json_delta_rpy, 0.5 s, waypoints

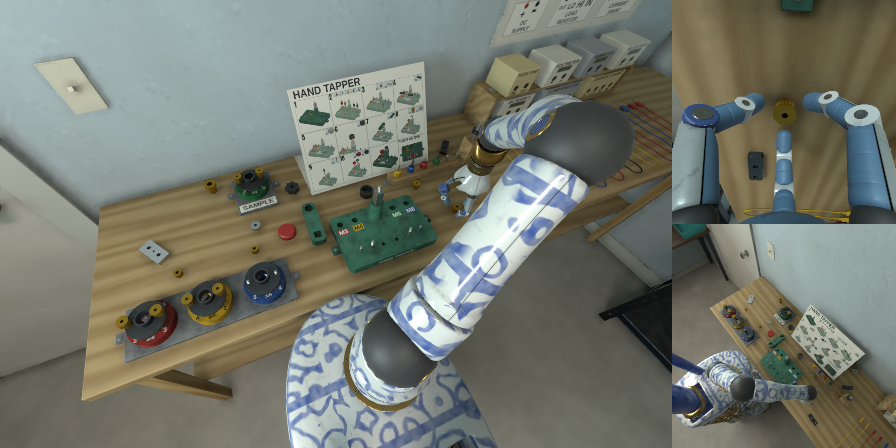R 354 -398 31, 0 -1 -100, 88 -47 0, 44, tips 0 -30 147, 26 15 147, -26 15 147. Base. Head -22 55. Camera 7 124 675, 53 -21 -82, -37 -93 0

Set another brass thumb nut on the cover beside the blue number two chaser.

{"arm": {"position": {"x": 0.0, "y": -0.1, "z": -3.2}, "rotation": {"roll": -0.1, "pitch": 0.0, "yaw": 0.0}, "grip": 0.24, "thumb": {"thumb_x": 0.0, "thumb_y": 5.0, "thumb_z": 0.0}, "index": {"index_x": -5.0, "index_y": -3.0, "index_z": 0.0}, "middle": {"middle_x": 5.0, "middle_y": -3.0, "middle_z": 0.0}}}
